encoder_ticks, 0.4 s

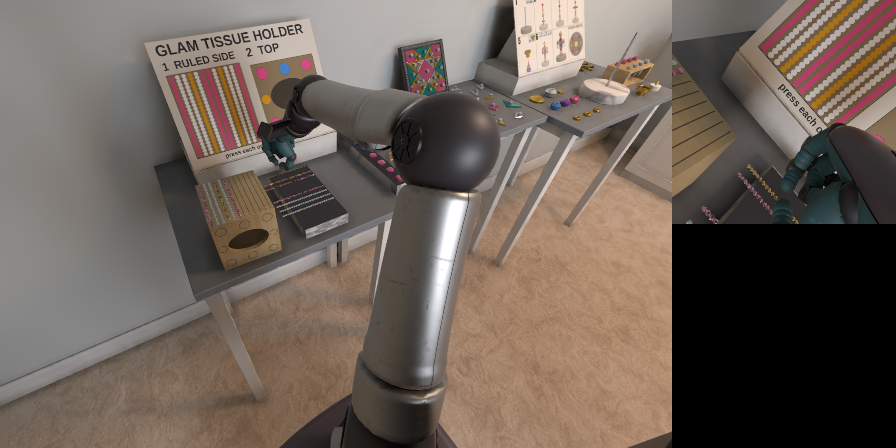R joints 45 32 37 79 1 41 -33, 637 -134 110, 3 -1 -100, 97 25 2, 0, tips 18 36 106, 19 58 108, 7 43 74, -10 40 66, -22 39 59. Torso joints 490. Base. Camera 10 109 579, 59 -38 -71, -54 -84 0
2565,2407,2471,2951,2059,2510,1669,0,18,36,106,19,58,108,7,43,74,-10,40,66,-22,39,59,490,0,0,2048

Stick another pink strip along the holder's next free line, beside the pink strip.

2412,2440,2262,2997,1985,2319,1948,0,18,36,106,19,58,108,7,43,74,-10,40,65,-21,39,59,490,0,0,2048
